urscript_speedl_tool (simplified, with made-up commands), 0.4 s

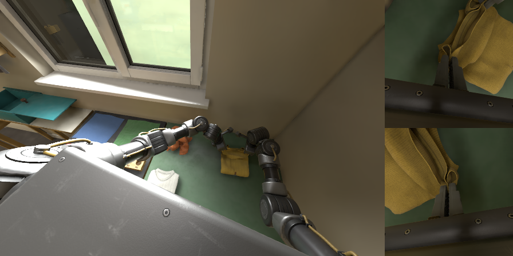R 332 716 364, 9 99 12, 38 -14 91, 4. L 202 713 388, 49 87 9, 16 1 -99, 4. Base. Head 22 53. Camera 786, 0 80 60, 100 0 0

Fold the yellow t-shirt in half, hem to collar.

right: speedl(in_tool([0.003, 0.013, 0.059, 0.30, 0.10, 0.00]), a=5)
right: rq_move(243)
left: speedl(in_tool([-0.025, -0.016, 0.053, -0.14, -0.05, -0.04]), a=5)
left: rq_move(241)
set_base([0.000, 0.000, 0.000])
set_head([0.00, 0.00])
